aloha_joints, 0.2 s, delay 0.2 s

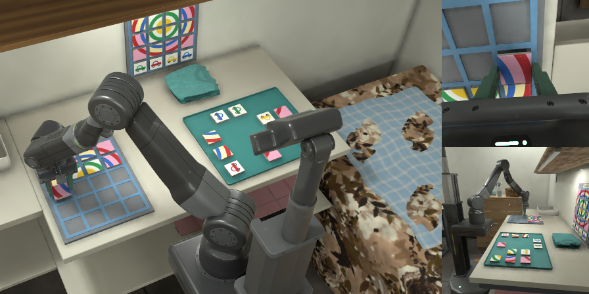R joints -45 49 82 0 49 45, 484 333 40, 0 1 -100, 1 100 1, 50. Torso joints 419. Base. Camera -678 526 1473, 57 -37 -74, -47 -88 7
[-0.784, 0.859, 1.424, 0.003, 0.851, 0.790, 0.45, 0.419, 0.000, 0.000, 0.000]

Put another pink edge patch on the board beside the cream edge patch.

[-0.785, 0.881, 1.424, 0.003, 0.830, 0.790, 0.42, 0.419, 0.000, 0.000, 0.000]
